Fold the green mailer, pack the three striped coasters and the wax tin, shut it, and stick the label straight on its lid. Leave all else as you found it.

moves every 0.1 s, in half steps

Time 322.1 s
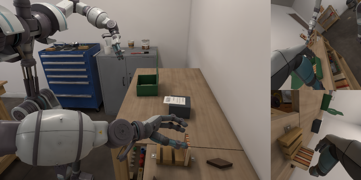C527 R532609372594531483518500598069t522515654i530602655m505607654e378549320 L462587566528595486493516598119t521514652i530370653m506370654e362490652

R467406523501498504500t500505500i500495500m500495500
R472434530501498507500t499497500i500502500m500498500
R486474521
hold
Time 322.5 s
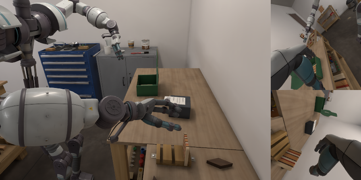C527 R527596376593534484517500598066t521515654i530601655m506603654e376537317 L462587567528595486493516598119t521514652i530370653m506370654e362490652

hold
hold
R499498498
hold
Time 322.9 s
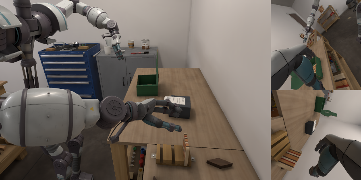C527 R528596376593534484517500599069t521513654i530603655m506603654e376537317 L462587566528595486493516598119t521514652i530370653m506370654e362490652

hold
R501502502
hold
hold
